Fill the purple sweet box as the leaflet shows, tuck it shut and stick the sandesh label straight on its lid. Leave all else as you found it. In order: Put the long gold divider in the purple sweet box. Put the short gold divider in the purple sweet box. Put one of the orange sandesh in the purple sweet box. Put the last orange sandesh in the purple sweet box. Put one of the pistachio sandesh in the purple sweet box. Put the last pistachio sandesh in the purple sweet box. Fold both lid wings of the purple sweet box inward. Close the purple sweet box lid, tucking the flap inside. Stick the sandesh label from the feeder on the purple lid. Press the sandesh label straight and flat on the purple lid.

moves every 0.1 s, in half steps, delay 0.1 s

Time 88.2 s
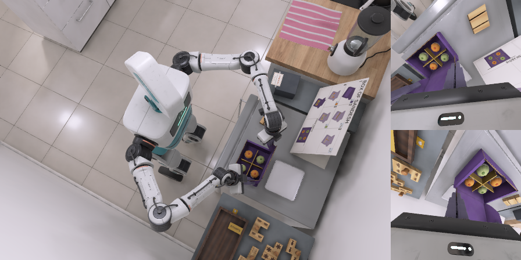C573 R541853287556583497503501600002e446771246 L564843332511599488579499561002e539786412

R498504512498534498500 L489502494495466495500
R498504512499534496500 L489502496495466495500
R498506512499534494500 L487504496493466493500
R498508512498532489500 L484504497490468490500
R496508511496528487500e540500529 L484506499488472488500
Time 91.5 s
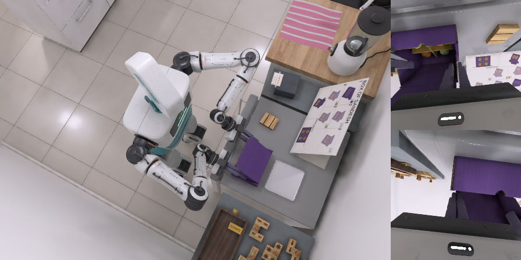C573 R535862294586524454548497588002e477799266 L549855335571561465543502590014e540794420

L475480514
L472474520502502500500
L480470521506502503500
L500476524511506506500
L516482527517510509500
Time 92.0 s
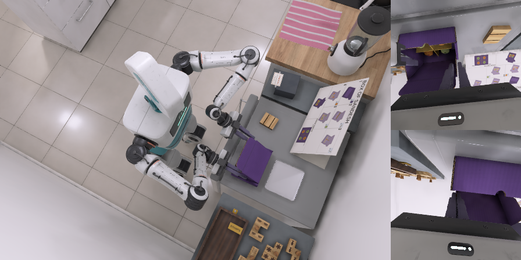C573 R535862294586523454548497588002e477799266 L544850338570562464544502590014e540790421

L525480529522516512500
L524474524526520513505
L516468515526524513500
L509466506525526510508
L506466501525528508500e488464508
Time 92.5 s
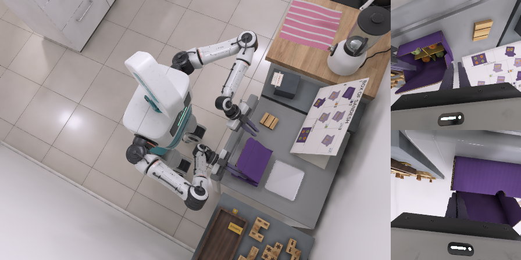C573 R535862294586524454548498588002e477799266 L548842346557576469559489580014e537781436

L504466499525528508511
L502466498525528508500
L502466498525528508503
L503466496523528506500
L503468496523528506504
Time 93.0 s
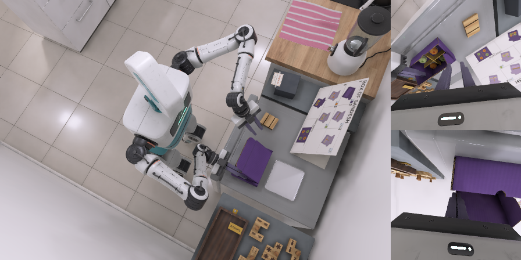C573 R535862294586524454548498588002e477799266 L549833345542587475579478558028e535773436

L500474490523530506500
L495480483520532503505
L490488474518532501500
L489492470516534501505
L486496463514534500500
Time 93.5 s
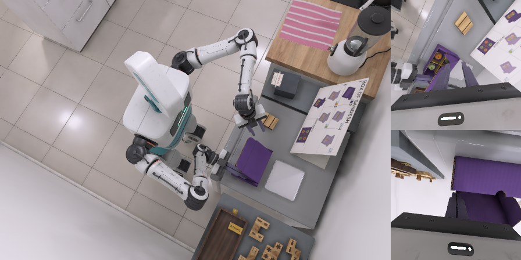C573 R535862294586524454548498588002e477799266 L548826342532593483593474527037e535769428

L484500461512534500505
L484502461513536498500e495494459
L484502463513536498504e493492458
L482500462512534500500
L484500461512534500505
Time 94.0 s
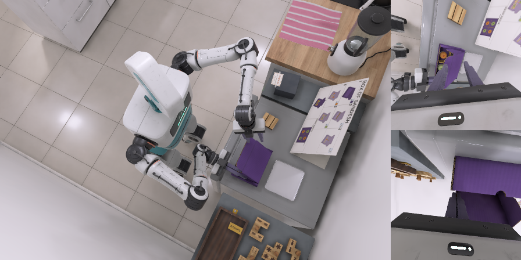C573 R535862294586524454548498588002e477799266 L544826331526595486596472491051e534768415

L484500461510534500500
L486500465510532500500
L489504472508526499500
L494512479506518499500
L498522487502510498500
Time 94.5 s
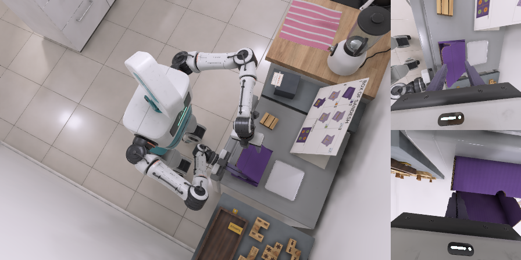C573 R535862294586524454548498588002e477799266 L540826322522597489588476460056e532769404

L498532498500504500503
L491536505500500502500
L486540510
L486544508502500502500e506512503
L493548505
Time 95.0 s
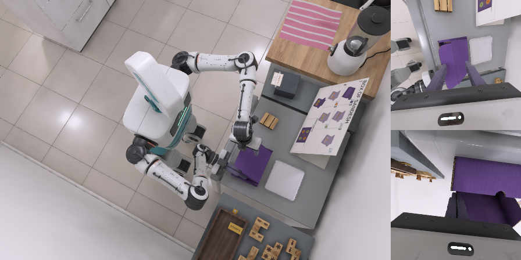C573 R535862294586523454547498588002e477800266 L537834321521597489586476456059e534773403

L502550500502500502500
L509550497502498502500
L513546494503498505500
L518544491505500509500
L518536491506500511500
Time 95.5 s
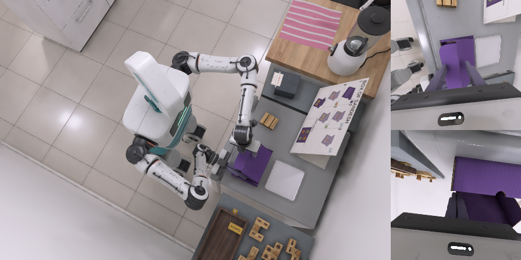C573 R535862294586523454548498588002e477799266 L538846321517598491587481455059e535778401

L515526493506500511500
L511514496503500507500
L507506497
hold
hold
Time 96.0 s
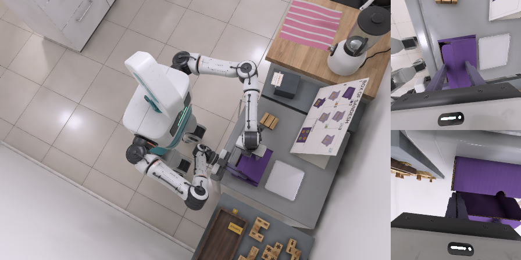C573 R535862294586523454548498588002e477799266 L540851319509599495588490455059e535783398

R500502500502500500512
hold
hold
hold
R491500503e495512495
R478500512e492528490 L502502500500500500497
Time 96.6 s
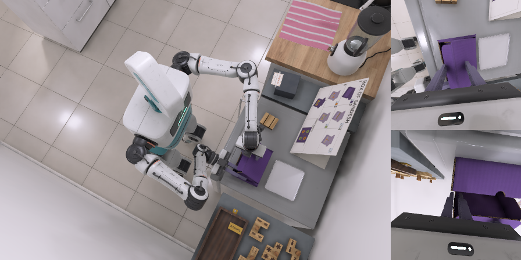C573 R535862294586524454548497588014e477799266 L540851319509599495588490454059e535783398

R462502520e488544488
R451502528e478570484 L502502498500500498509
R452500520500500500500e464580475
R464500498502500500500e459554469
R473498477504498503500e449524457
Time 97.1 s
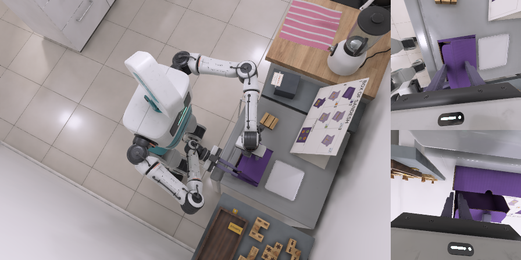C573 R524862299585525454548497588014e471814262 L541851319510599495588489454057e535783398

R475498459506496503500e429506439
R483498455509494506500e416496435 L502502500
R499496461513494508500e421480440 L502502500500498500500
R516494466518492511500 L502502500500498500497
R528494468524488516500 L502502500500500500509
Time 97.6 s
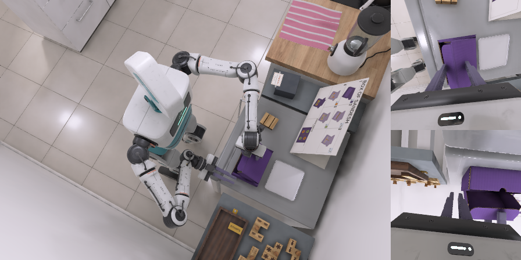C573 R520861289585534461544492589014e453815246 L540851319509599495589490455059e535783398

R530494467525486519500
R532492469527486519500
R533492471529486519497 L500502500
R533494473529486519500
R534496478529486519500e461454493
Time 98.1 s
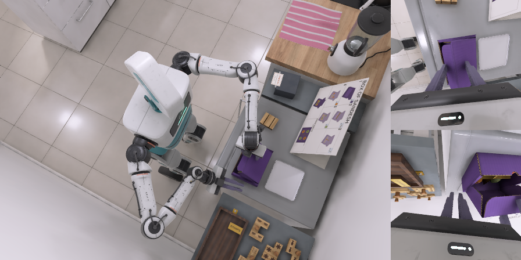C573 R529860280581556482536477590014e432800236 L541851319509599495589490455058e535783398

R538496480529486519500
R538498482529486521496
R535500486527486521500
R536502490527486519495
R538502492526488517500
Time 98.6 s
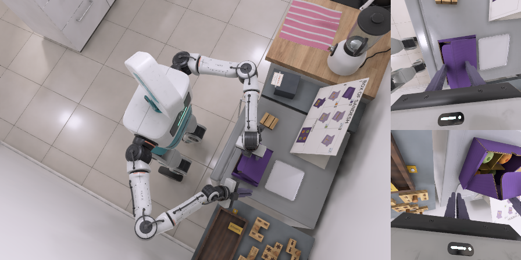C573 R539859275569572509530459586000e428788236 L540851319509599496589490455058e535783398

R539502497526490517500e535508506
R541506507528488517500e549530509
R545510520527486519500
R551512531527486519500
R554514540527486519500
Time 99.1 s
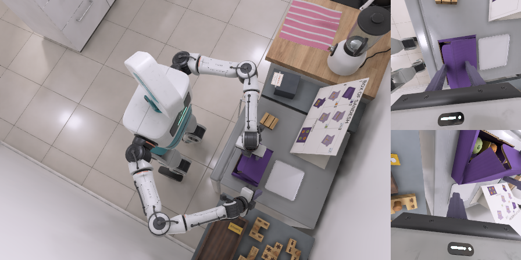C573 R551860276554577535529444577000e441791239 L540851319509599496589490455058e535783398

R556522550528488517500
R554528562526490515500
R548536575518492511500
R541538582513494508500e565532558
R535538581511496508500e557528559
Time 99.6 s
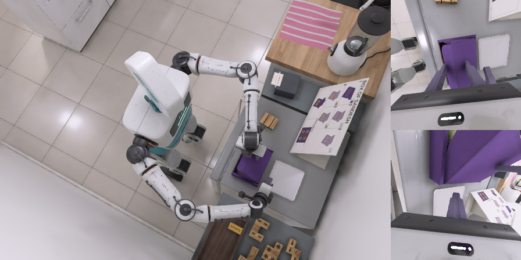C573 R565867294537573558531432567000e465804253 L541851319509599496589490455058e535783398

R527534570509496506500e544526552
R511526553506498503500
R496514534
R486506520500500500500
R484502511
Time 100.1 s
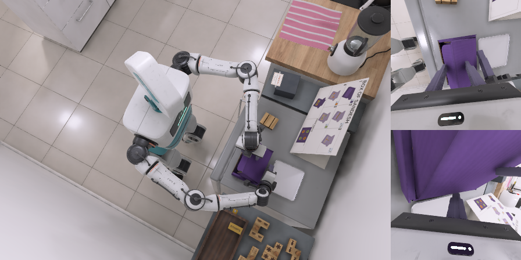C573 R568874310532571563532429563000e474809263 L541851319509599496589490455058e535783398

R489500504
hold
hold
L500508500497500493500
L500514502494500487500
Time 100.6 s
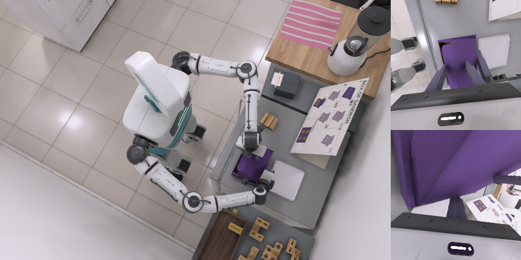C573 R566874311532571563532429563000e472809261 L541851319510599495588489455058e535783398

L498520502491500482500e504492521
L497524504488500478500
L495526503488500478500
L493526503490500478500
L493524503491498482500
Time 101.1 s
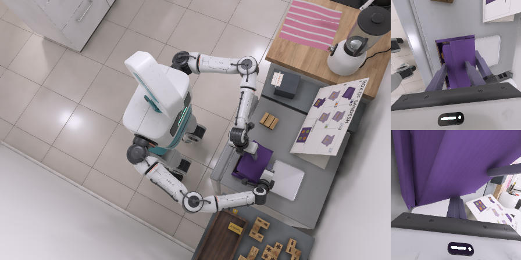C573 R566874311532571563532429563000e472809261 L539856320528595486584468457058e536781402

L495522503494500489500
L495522503498500500500
L495524503505500509500
L496520501511500518500
L496514501514500527500
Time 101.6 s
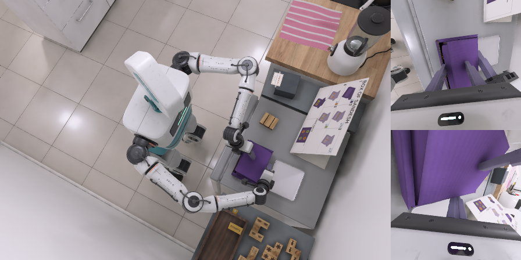C573 R566874311532571563532429563000e472809261 L538862321532594484583465457059e537783403

L498512502515500531500
L498512502515500529500
L496512501512500522500
L496508501507500515500e496506485
L496506501505500509500
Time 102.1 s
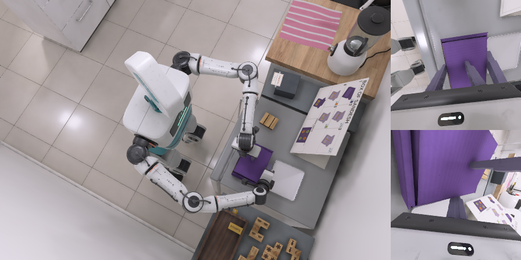C573 R566874311532571563532429563000e472809261 L537864321509600496588490454058e536788399

hold
hold
hold
L498504502501500506500
L498506502504500511500
L498510502508500514500
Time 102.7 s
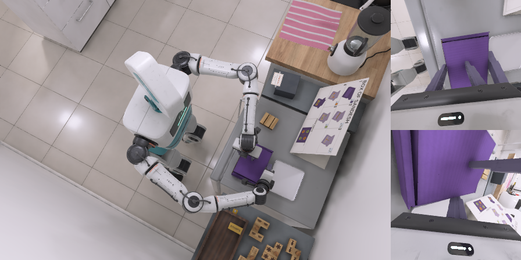C573 R566874311532571563532429563000e472809261 L537864321506600497589493454058e536788398

L498512502509500516500
L498514502509500518500
L498512502509500518500
L498510502508500514500
L498508502507498509500
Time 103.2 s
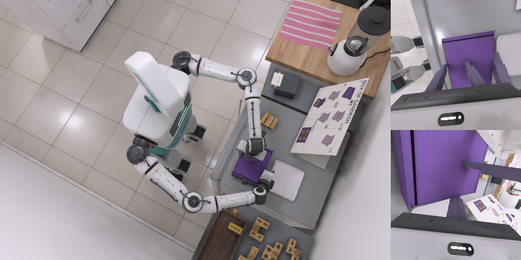C573 R566874311532571563532429563000e472809261 L536866322491600504588510454058e535792393

hold
L498508502
hold
hold
R510498492 L498490502
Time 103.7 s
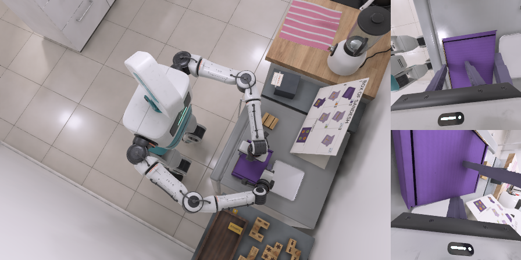C573 R566874311532571563532429563000e472809261 L536866322488599506588513455057e534793392

R518492481 L500474502
R509478471 L504470503497500495500
R496464465 L507476505492500488495
R482450452 L513484508489500480500e510472536
R472442449500498500510 L518494511487500471491e511468544
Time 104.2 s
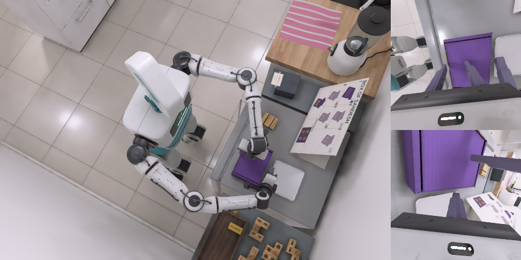C573 R568869305532571563532429563000e472807261 L537861322492600504589509455057e535790395

R469444454498494500507 L518500513483500469500
R471454469494488499510 L518500513483500469488
R472468483488480498500 L520500514483500467500
R475478494485474495506e503470505 L520500514483500467500
R477488502485470495500 L520498514483500469500
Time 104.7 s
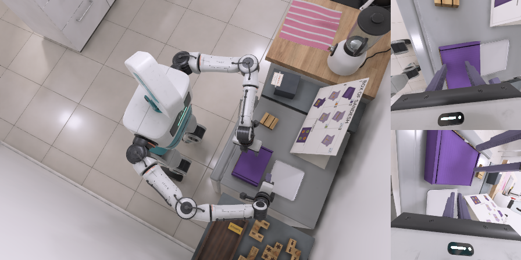C573 R560856294528573562525432569004e467800255 L542860326522597489586475456057e537783407

R480494509485470495506 L520498516483500469491
R482498511483470495500 L517498517483500467500
R484500511483468495506 L517496517483500467497
R484500511483468495500 L519496521483500467500
R484500511483470495506 L518498527481500466497
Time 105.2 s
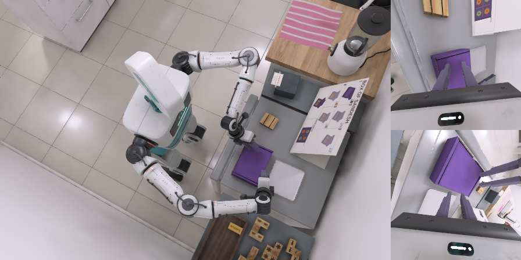C573 R555854296515582556499444583028e470795258 L547860330551582474573443463036e538782415

R484500511483470495500 L516496535481500466500
R484498509483470495506 L515496541483500467500
R484498509483470495500 L514496551483500467500e503522521
R486500510483470495506 L512496561484500465500
R486500510483470495500e510478514 L509498577483500467500e503550553
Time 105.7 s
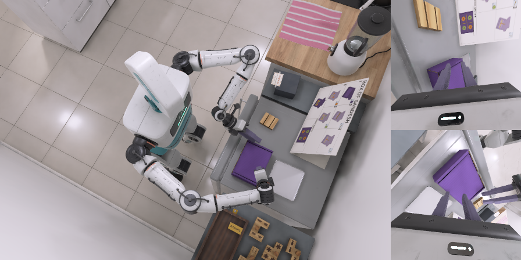C573 R550854299505590544471459587040e472791261 L551859341574556462550417475033e540787422

R486498510483470495506 L507498590483500469497e499578589
R486498510483470495500e503488509 L507498601483500469500e482586619
R486498508483470495506e506484511 L506498605485500469500e462578636
R486498508485470495500e506480513 L508498607486498473500e440556646
R486498510485470495507 L514498608490498478500e420532648
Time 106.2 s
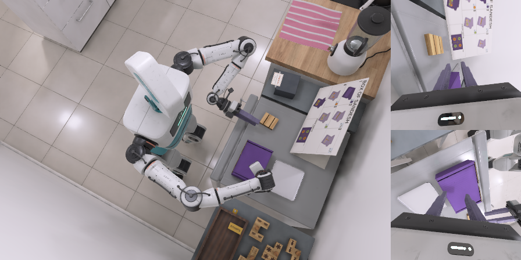C573 R547854301499596529445475580058e474786264 L553858366586526456523403489030e536805448

R484498509483470495500 L520498607494498485500e396510646
R486496510483470495506 L527498604497496491500e383488636
R486498510483470495500 L533496603498496498500e373472614
R486498508483470495506 L539498602501496504500e372460594
R488496508485472495500 L543498603505494509500e380454571
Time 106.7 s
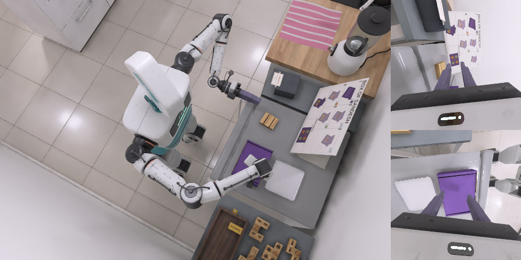C573 R543853304498599513423490563071e475781266 L558858396590514458513401495030e506806485

R488496508486474498503e501490506 L545496601505494509500e394452549
R493498507488480498500e503492509 L545498601506494511500
R495500505492488499500e501492506 L544498599506492513500
R497500504496494499500 L543496595504492511500
R500500500 L540496588505494509500
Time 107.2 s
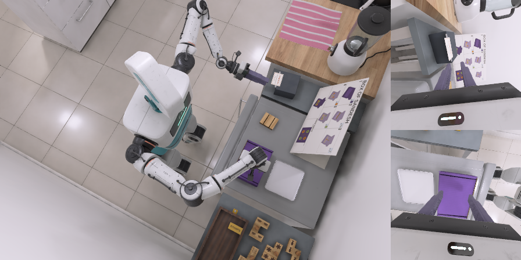C573 R540852306500600500411500546080e475777268 L570857424590524464523403491030e478794498

L531498568503496507500
L518498546501496504500
L508500522502498502500
L503500507
hold
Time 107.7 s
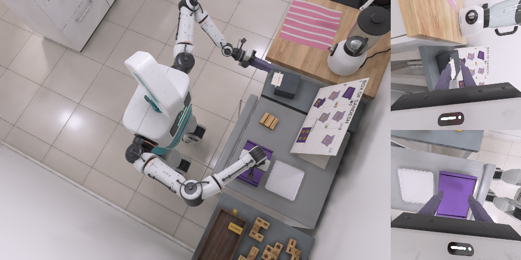C573 R540852306500600500411500545080e475777269 L577857440590530468529405490030e469791499

hold
L502506502499500496500
L504514503496500489500
L508520503492498478500
L508524501489500472500
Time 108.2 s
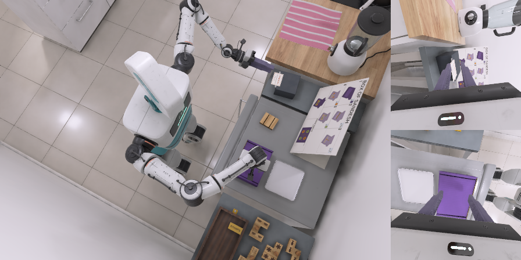C573 R540852306500600500411500545080e475777269 L578859441591524468523403492030e470793499

L508524499490502474500e574520484
L508518499493500481500e574516482
L515512494496500487500e558514484
L524506492497500493500e541512487
L528504491e528510491
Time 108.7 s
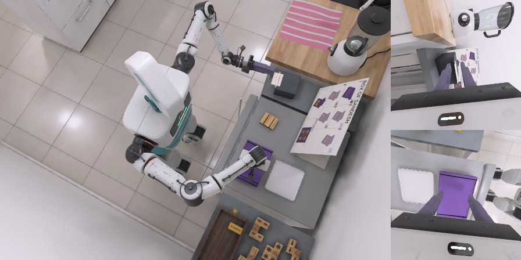C573 R540852306500600500411500545080e475777269 L581863440594504466504400499030e488799495

L526502490e519506493
L515500494e511502496
L504500499
hold
L500500500500500500470
hold
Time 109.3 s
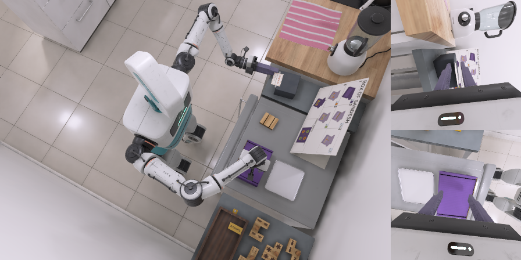C573 R540852306500600500411500545080e475777269 L585864438594504466503400499030e493800493

hold
hold
hold
hold
hold
hold
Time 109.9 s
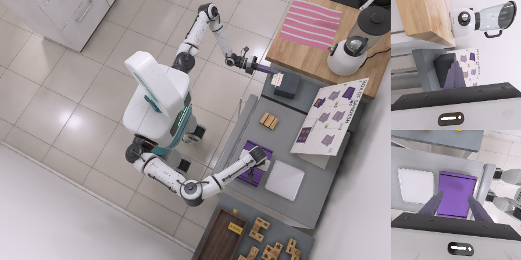C573 R540852306500600500411500545080e475777269 L585864438594503466503400499000e493800493

L500500500504500499500
L500496500511500496500
L500494500517500495500
L500494500521500494500
L500492500520500491500
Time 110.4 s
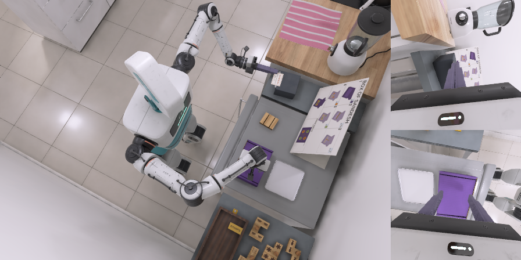C573 R540852306500600500411500545080e475777269 L585863438594504466501400491000e492800494

L500492500515500493500
L498486502511500496500
L495478503507500497500
L494476501504500499500
L496476501504500499500
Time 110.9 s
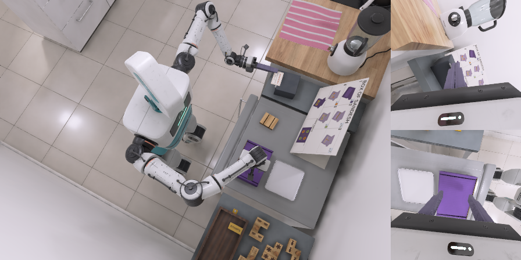C573 R540852306500600500411500545080e475777269 L585860438594504467496403478000e489798495

L498486500
hold
L500500500
hold
L498500498
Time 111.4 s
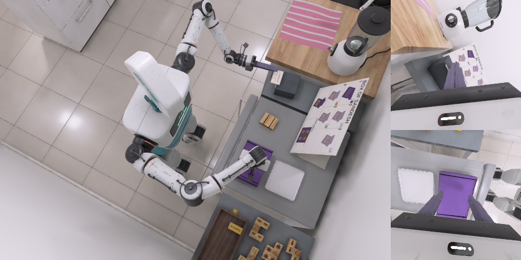C573 R540852306500600500411500545080e475777269 L584856439594504467495403476000e486797496

L495500483
L488500463
L480500438500502500500
L472502416
L468502403500504500500
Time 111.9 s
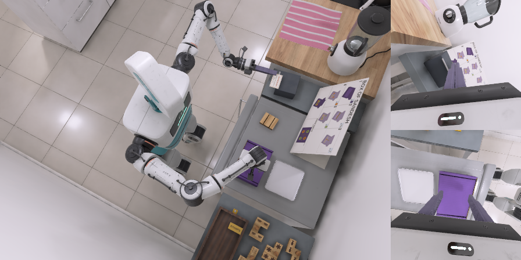C573 R540852306500600500411500545080e475777269 L582856431594504466495403476000e489798495

L466502401
L468502401500504500500
L469502399
L467500399500504500500
L467502399500504500500
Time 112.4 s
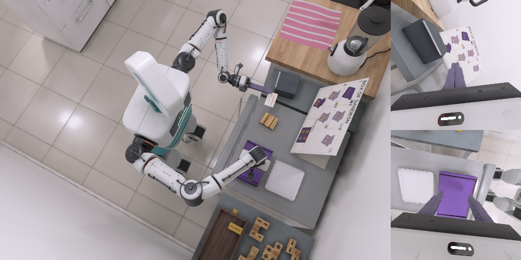C573 R540852306500600500411500545080e475777269 L573857403593504464495403476000e505807486

L466502401498504500500e570546425
L467500399
L467500399500504500500
L466502401
L468500401500504500500e537546403
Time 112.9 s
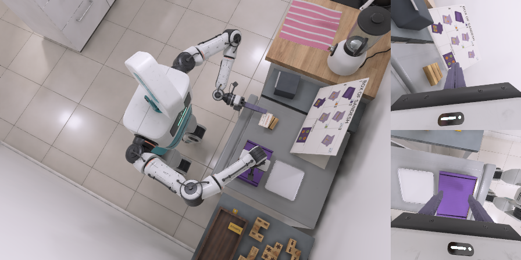C573 R540852306500600500411500545080e475777269 L564857375592504460494403477000e523821465

L467502399500504500500e531542400
L467500399500504500500e522540398
L466502401500504500500e511538400
L466502401500504500500e503534401
L466502401500504500500e496532404
